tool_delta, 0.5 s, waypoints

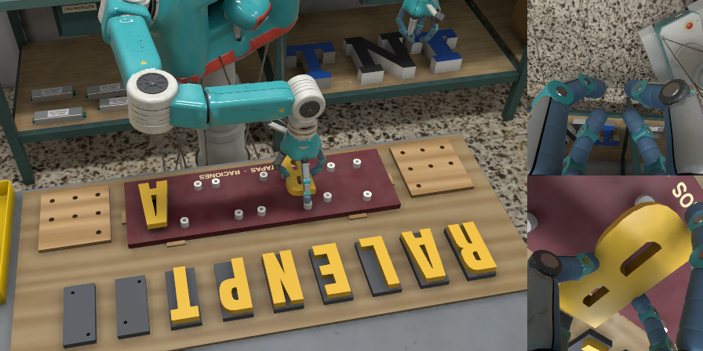R 78 1027 979, -1 100 0, 98 1 19, 39, tips 0 -25 121, 75 0 122, 0 28 122, -75 0 122. L 374 929 1357, 1 100 1, -49 1 -87, 26, tips 0 20 123, 20 0 123, 0 -20 123, -19 0 123. Base. Camera 1115, 0 73 69, 100 0 0

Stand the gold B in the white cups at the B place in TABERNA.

R500501527496505500486t500532479i501500500m500453462r500500500 L500500500499499499501t500500500i499500499m500500500r501500500 B500500500
